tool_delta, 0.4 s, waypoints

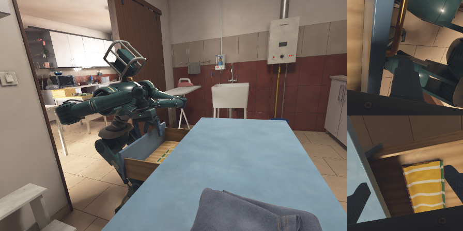R -140 293 784, 15 99 -6, -90 17 39, 110. L -229 399 1142, -33 93 17, -85 -37 37, 0. Base. Camera 1172, -2 25 97, 100 8 0

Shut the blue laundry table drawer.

L501498506500500500500 B500500500
